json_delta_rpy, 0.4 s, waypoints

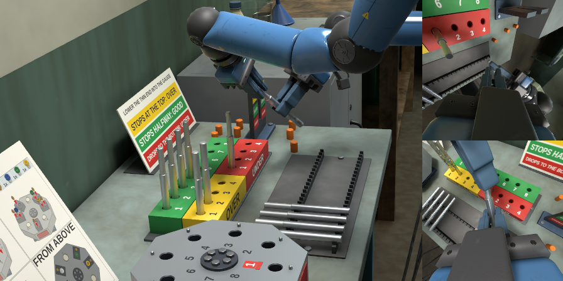R 414 -140 152, 59 40 -70, 57 -82 1, 14. L 457 -112 205, -35 -54 -77, -28 -72 63, 10. Base. Camera 219 1328 681, 22 -90 -37, -98 -21 -8

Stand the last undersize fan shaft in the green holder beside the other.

{"right": {"position": {"x": -0.1, "y": 0.0, "z": 0.4}, "rotation": {"roll": -0.2, "pitch": 0.3, "yaw": -0.5}, "grip": 0.36}, "left": {"position": {"x": 0.2, "y": 0.3, "z": 0.7}, "rotation": {"roll": -0.6, "pitch": 0.1, "yaw": 0.0}, "grip": 0.08}, "base": {"forward": 0.2, "left": 0.1, "turn_left": 0.0}}
